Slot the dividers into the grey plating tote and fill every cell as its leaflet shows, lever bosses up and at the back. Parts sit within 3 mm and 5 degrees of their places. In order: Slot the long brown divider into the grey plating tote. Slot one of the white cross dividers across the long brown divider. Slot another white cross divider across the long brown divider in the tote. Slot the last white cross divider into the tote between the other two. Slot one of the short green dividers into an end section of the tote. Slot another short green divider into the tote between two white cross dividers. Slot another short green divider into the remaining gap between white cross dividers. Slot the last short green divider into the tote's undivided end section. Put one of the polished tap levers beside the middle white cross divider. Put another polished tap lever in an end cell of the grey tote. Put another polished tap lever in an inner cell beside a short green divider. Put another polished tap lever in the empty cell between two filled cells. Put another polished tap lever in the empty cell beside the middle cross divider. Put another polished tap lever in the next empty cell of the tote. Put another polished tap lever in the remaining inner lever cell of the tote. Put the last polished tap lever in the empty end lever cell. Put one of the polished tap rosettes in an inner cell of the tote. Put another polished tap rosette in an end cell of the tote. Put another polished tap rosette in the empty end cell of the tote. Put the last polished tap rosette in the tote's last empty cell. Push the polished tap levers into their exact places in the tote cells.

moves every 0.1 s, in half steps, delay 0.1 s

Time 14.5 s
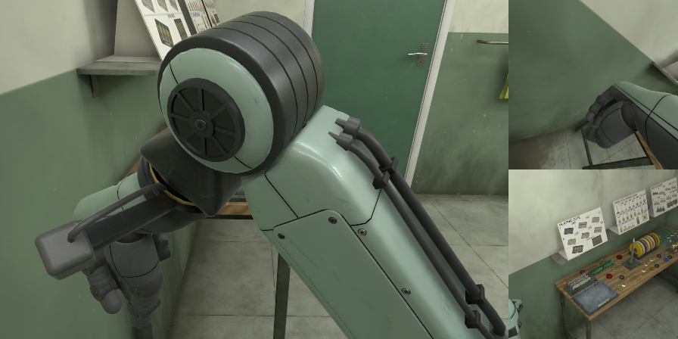C525 R471567316496600501427496568014t520539649i531572650m508573649r487548580e558570280

B500500432
B500500433
B500500433
B500500433
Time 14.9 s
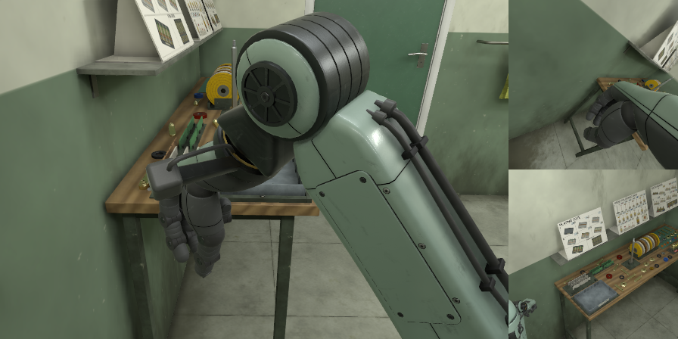C525 R485567334497600502443496582014t520539649i531572650m508573649r487548580e562570281

B500500434
B500500436
B500500439
B500500443
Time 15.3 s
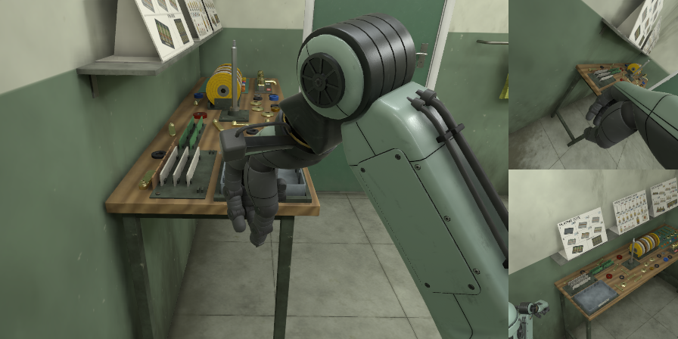C525 R502567348497600503460496592014t520539649i531572650m508573649r487548580e567570280

B500500447
B500500451
B500500456
B500500461
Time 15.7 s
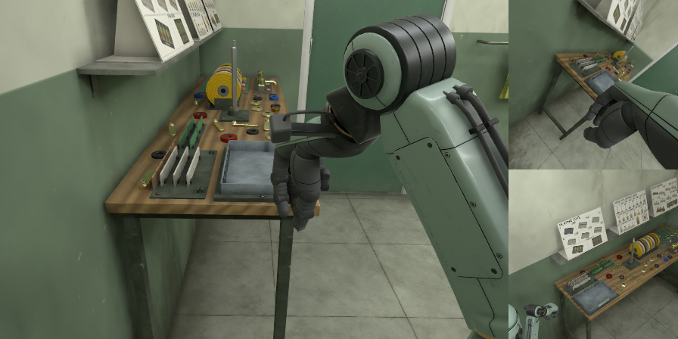C525 R516567356498600503474496596014t520539649i531572650m508573649r487548580e570570280

B500500467
R499500498 B500500473
B500500480
B500500486
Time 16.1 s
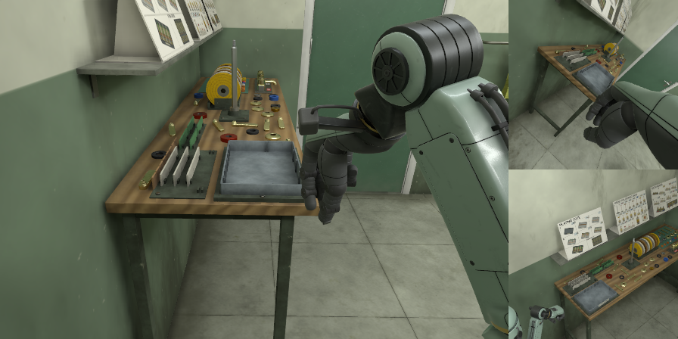C525 R527567361498600503485496599014t520539649i531572650m508573649r487548580e573570279

B500500493
B501500499
B505500503
B511500506
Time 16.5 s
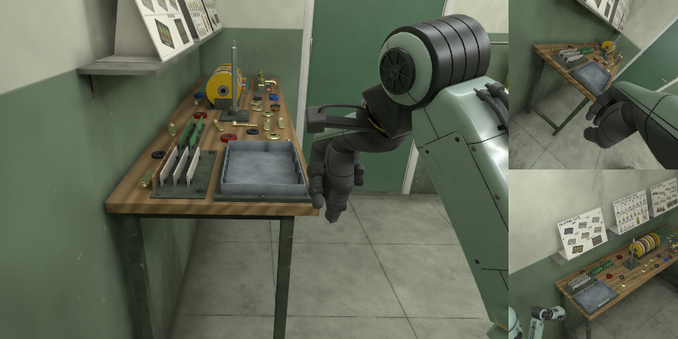C525 R529567362498600503486496599014t520539649i531572650m508573649r487548580e573570279

B517500510
B522500513
B527500516
B532501519
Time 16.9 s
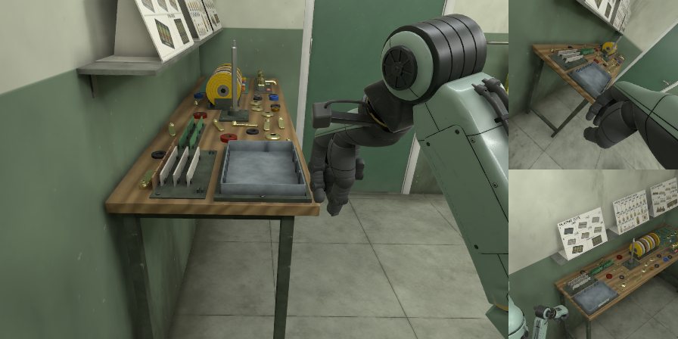C525 R531567367498600503483496599014t520539649i531572650m508573649r487548580e577570285

B537501521
R498500501 B542501522
B546501524
B550501527
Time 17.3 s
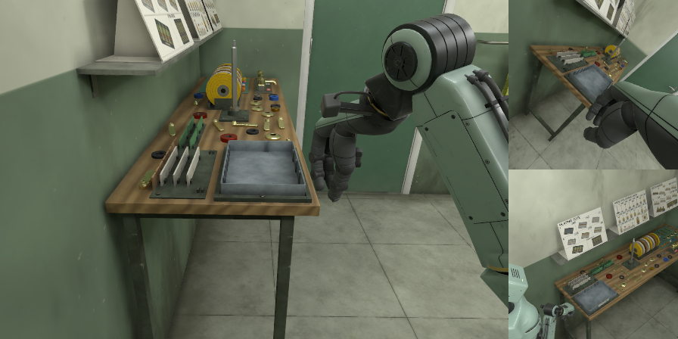C525 R533567378498600503477496597014t520539649i531572650m508573649r487548580e584570298

B553501529
B556502532
B559502533
B561502533
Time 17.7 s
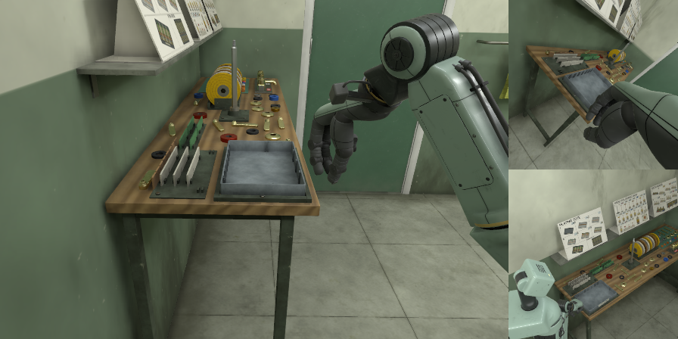C525 R535567395497600503468496595014t520539649i531572650m508573649r487548580e594570319

B563502534
B564502535
B565502535
B565502536
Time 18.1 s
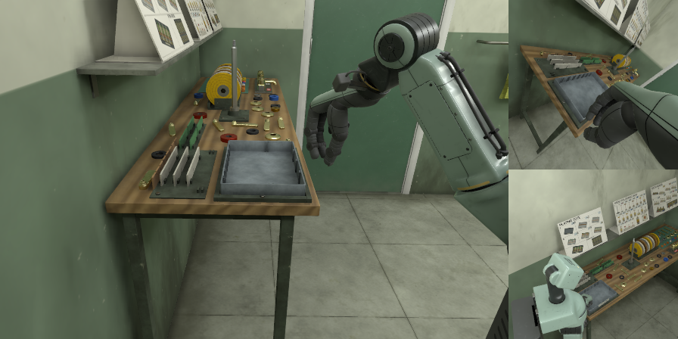C525 R537567414497600503458496591014t520539649i531572650m508573649r487548580e603570345

B565502536
B564502535
B563502534
B561502534
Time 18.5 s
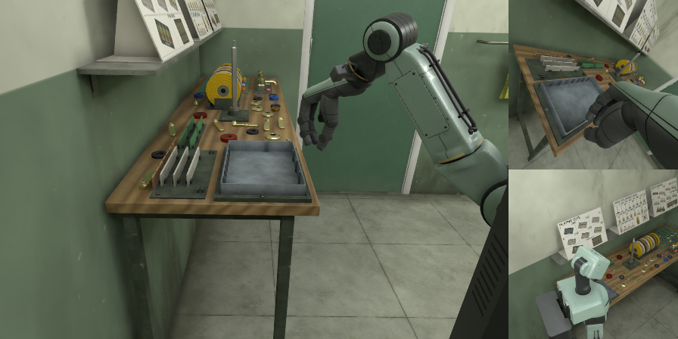C525 R536567434497600502448496585014t520539649i531572650m508573649r487548580e609570372

B559502533
B556502530
B553502528
B550502527
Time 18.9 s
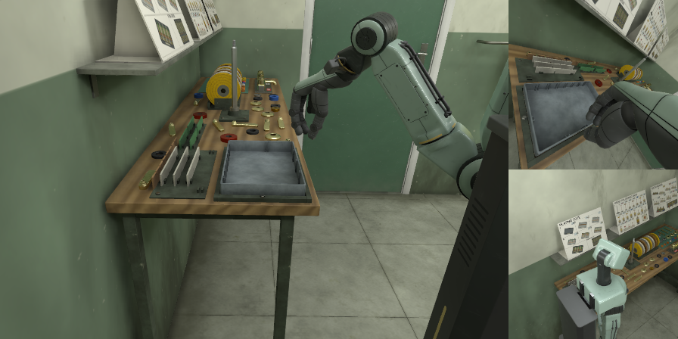C525 R533567451497600502440496580014t520539649i531572650m508573649r487548580e612570398

B546502525
B542501522
B538501518
B533501517
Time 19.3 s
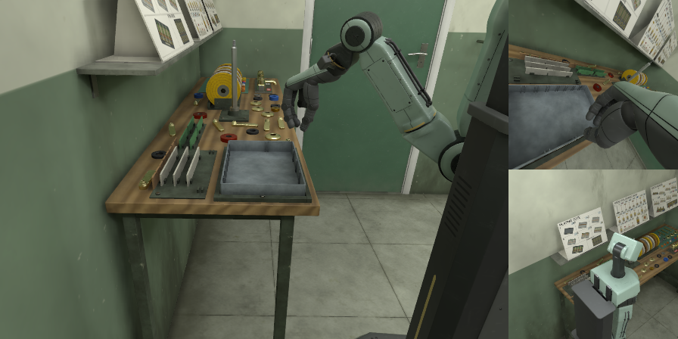C525 R530567465497600502434496575014t520539649i531572650m508573649r487548580e613570418

R502500499 B527501515
B522501511
B517501509
B511501506
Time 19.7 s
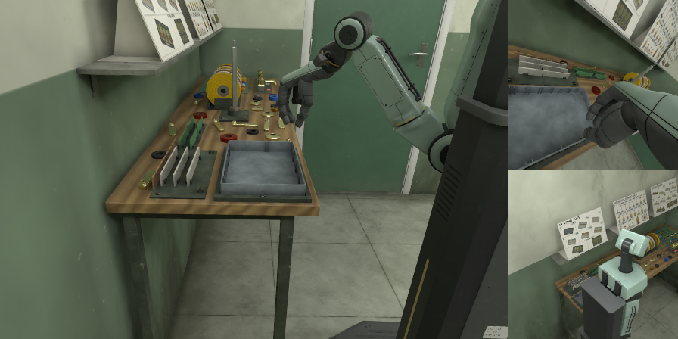C525 R527567472496600501431496572014t520539649i531572650m508573649r487548580e612570430

B506501503
B504501502
B509501501
B518501501
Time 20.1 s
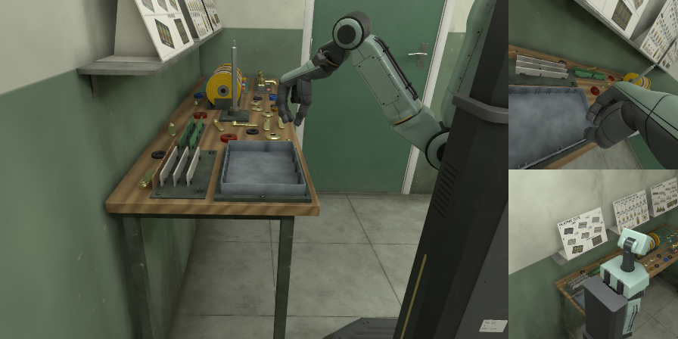C525 R527567474496600502430496572014t520539649i531572650m508573649r487548580e612570434

B527501498
B535500496
B542500494
B549500495
